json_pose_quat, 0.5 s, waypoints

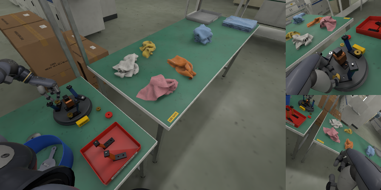R 417 -332 1131, 1 0 -100, 58 81 0, 12, tips 17 28 107, 17 66 107, 6 44 74, -10 40 66, -22 39 59. L 386 617 911, -22 -19 -96, -71 70 3, 0, tips 15 -36 123, 16 -58 124, 6 -44 70, -10 -41 63, -21 -39 57. Base. Head 20 48. Camera 125 27 1438, 63 23 -74, 34 -94 0
{"right": {"position": [0.417, -0.332, 1.131], "rotation": [0.003, 0.305, 0.952, -0.001], "gripper": 0.012, "thumb": [0.017, 0.028, 0.107], "index": [0.017, 0.066, 0.107], "middle": [0.006, 0.044, 0.074], "ring": [-0.010, 0.040, 0.066], "little": [-0.022, 0.039, 0.059]}, "left": {"position": [0.386, 0.617, 0.911], "rotation": [0.141, 0.382, -0.912, 0.044], "gripper": 0.000, "thumb": [0.015, -0.036, 0.123], "index": [0.016, -0.058, 0.124], "middle": [0.006, -0.044, 0.070], "ring": [-0.010, -0.041, 0.063], "little": [-0.021, -0.039, 0.057]}, "base": [0.000, 0.000, 0.000], "head": [0.351, 0.836]}

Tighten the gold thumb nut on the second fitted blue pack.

{"right": {"rotation": [0.001, 0.311, 0.951, 0.001], "gripper": 0.013, "thumb": [0.017, 0.027, 0.107], "ring": [-0.010, 0.040, 0.065], "little": [-0.021, 0.039, 0.060]}, "left": {"position": [0.373, 0.624, 0.929], "rotation": [0.125, 0.453, -0.880, -0.062], "gripper": 0.031, "thumb": [0.015, -0.015, 0.124], "index": [0.015, -0.078, 0.125], "middle": [0.006, -0.043, 0.074], "ring": [-0.010, -0.041, 0.066], "little": [-0.021, -0.040, 0.059]}, "base": [0.000, 0.000, -0.001], "head": [0.346, 0.836]}
